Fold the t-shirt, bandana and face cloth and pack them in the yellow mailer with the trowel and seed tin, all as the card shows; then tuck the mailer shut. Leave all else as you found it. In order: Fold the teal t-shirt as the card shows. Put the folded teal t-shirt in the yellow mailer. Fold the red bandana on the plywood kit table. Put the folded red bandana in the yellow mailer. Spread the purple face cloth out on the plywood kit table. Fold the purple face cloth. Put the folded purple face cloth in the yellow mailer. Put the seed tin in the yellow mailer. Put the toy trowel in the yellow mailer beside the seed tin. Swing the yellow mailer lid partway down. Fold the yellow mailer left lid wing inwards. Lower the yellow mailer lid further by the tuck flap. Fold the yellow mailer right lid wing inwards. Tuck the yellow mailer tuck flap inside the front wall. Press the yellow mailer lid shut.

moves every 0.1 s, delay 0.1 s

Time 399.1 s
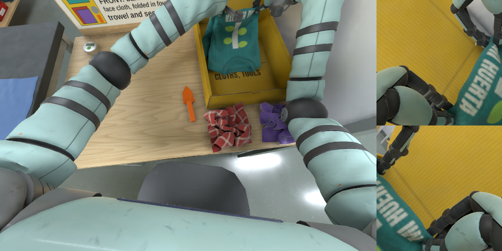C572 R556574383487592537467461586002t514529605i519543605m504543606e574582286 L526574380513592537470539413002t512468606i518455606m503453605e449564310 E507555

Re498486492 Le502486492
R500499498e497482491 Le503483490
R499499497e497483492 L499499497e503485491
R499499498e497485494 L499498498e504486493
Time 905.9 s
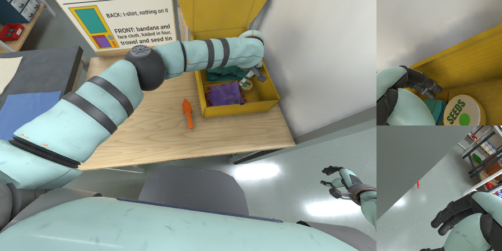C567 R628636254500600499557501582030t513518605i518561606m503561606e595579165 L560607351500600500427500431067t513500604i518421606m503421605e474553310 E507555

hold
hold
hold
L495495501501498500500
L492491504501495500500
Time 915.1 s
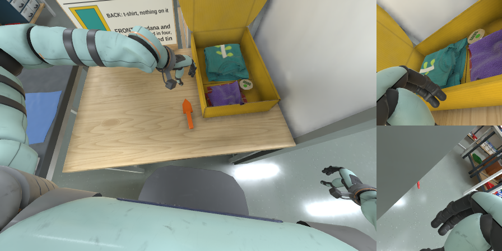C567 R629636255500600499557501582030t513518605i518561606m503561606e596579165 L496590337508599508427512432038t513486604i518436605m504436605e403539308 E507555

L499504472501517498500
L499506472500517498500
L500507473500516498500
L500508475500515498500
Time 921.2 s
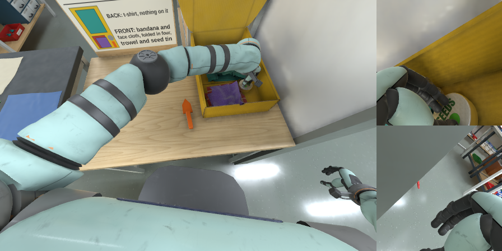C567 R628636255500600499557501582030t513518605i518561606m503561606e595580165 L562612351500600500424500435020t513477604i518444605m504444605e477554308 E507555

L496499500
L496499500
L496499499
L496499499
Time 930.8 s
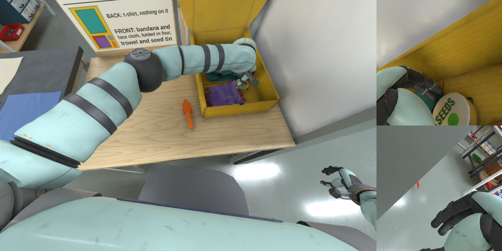C567 R628636255500600499557501582030t513518605i518561606m503561606e595580165 L558612352500600500427500431065t513499604i518422605m503422605e473554310 E507555

L498487499e499490502
L498487499
L499488499
L499492499
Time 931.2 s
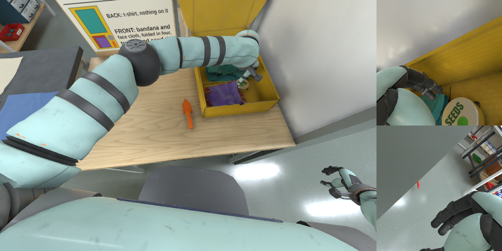C567 R628636255500600499557501582030t513518605i518561606m503561606e595580165 L558607352500600500427500431065t513499604i518422605m503422605e472550311 E507555

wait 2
L499498499
hold
L498495498t500494500i500505500m500506500
L497491498501501500500t500489500i500511500m500511500
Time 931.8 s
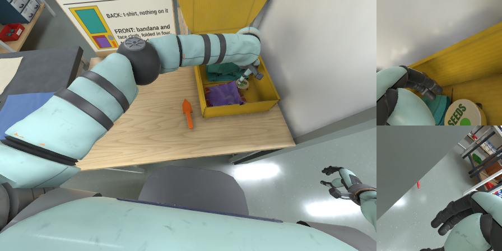C567 R628636255500600499557501582030t513518605i518561606m503561606e595580165 L558606352500600500427500431065t513499604i518422605m503422605e472550311 E507555

L496487498501502499500t500488500i500511500m500512500
L495484497500502499500t500499500i499500500m500501500
L493483496500503499500t500495500i500502500m500502500
L492482496501503500500t500499500i500503500m500503500
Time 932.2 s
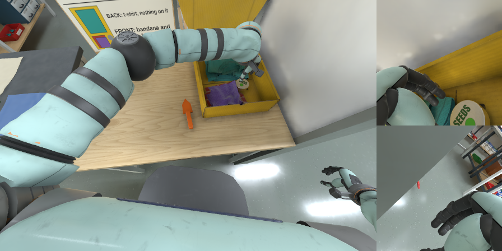C567 R628636255500600499557501582030t513518605i518561606m503561606e595580165 L557601352501600500426501433045t513489605i518432606m503432605e469547313 E507555

L491484495501503500500t500496500m500505500
L490488494500504499500t500499500i500501500m500501500
L487491493500504499500t500494499i500503499m500501499
L484492492500504499500t500499500i500502500m500501500
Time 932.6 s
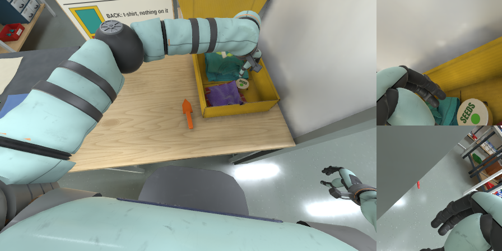C567 R628636255500600499557501582030t513518605i518561606m503561606e595580165 L553595350502600501422502437040t513487605i518434606m503435605e463544315 E507555

L481492490501505498500t500498500i500503500
L478492489501505498500t500495500i500505500m500503500
L476493487500505499500t499500500i500501500m500501500
L474494485500506499500t500501500i500499500
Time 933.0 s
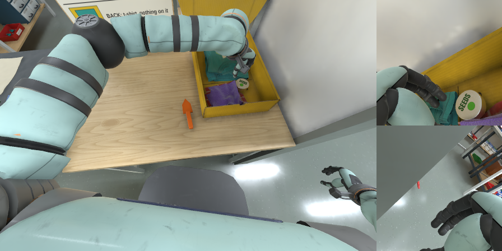C567 R628636255500600499557501582030t513518605i518561606m503561606e595580165 L545592346504600503418505443034t513484604i518438605m503436605e452543318 E507555

L471495484501506499500
L469495483501506499500
L468495482500506499500t500501500i500499500
L468496482500506498500
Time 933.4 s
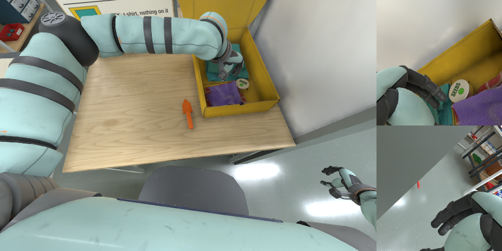C567 R628636255500600499557501582030t513518605i518561606m503561606e595580165 L533590339507600504414508450035t513484604i518437605m503437605e437542318 E507555

L469497482500506498500
L470498481500506499500e468496493
L471499481500507499500
L470501480500507499500
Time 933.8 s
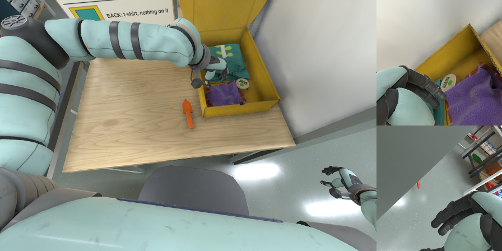C567 R629636255500600499557501582030t513518605i518561606m503561606e595580165 L522589333509599504410510457036t513485604i518436605m503437605e421541316 E507555

L469502479500507499500
L469504478500507499500
L471506479500506498500
L474507480500506498500
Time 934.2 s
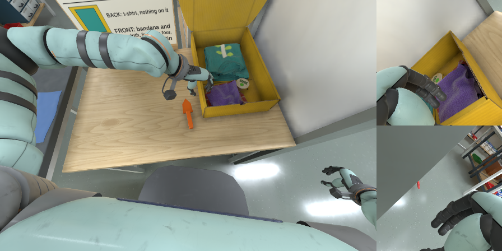C567 R629635254500600499557501582030t513518605i518561606m503561606e595579165 L509590324512599504406513467036t513485604i518436605m503437605e406541310 E507555

L479508482500506499500
L486509484499506499500
L492511487499506499500
L497514490500504500500
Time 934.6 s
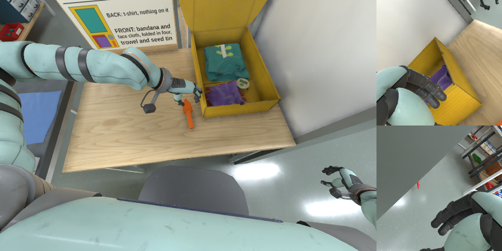C567 R629635254500600499557501582030t513518605i518561606m503561606e596579165 L498594315515599503404516477036t513485604i518436605m503437605e397543304 E507555

L500518491500503500500
L501522492500502500500
L501523494500501500500
L501521496500501500500
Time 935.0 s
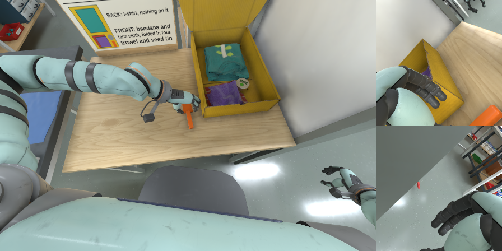C567 R629635255500600499557501582030t513518605i518561606m503561606e596579165 L498601312516599503403516482036t513485604i518436605m503437605e396549303 E507555

L500519498500501500500
L499517499
L499515499
L499513499
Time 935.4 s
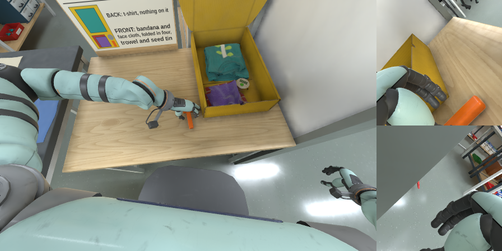C567 R629635254500600499557501582030t513518605i518561606m503561606e596579165 L498612310516599502403516484036t513485604i518436605m503437605e397556302 E507555

L500508499
hold
hold
L499499500
